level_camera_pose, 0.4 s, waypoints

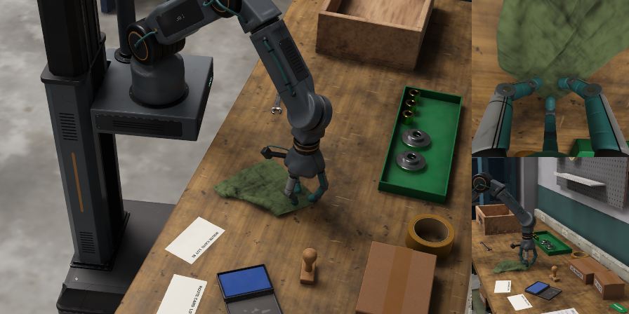R 173 1300 1365, 0 100 0, 67 0 74, 30, tips 0 -23 147, 19 11 147, -21 12 147. Camera 1316, 1 65 76, 100 -1 0
R543825591500600500567500574030t500500500i500500500m500500500

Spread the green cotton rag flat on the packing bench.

R551821590500600500567500574035t500497499i503503500m497502501
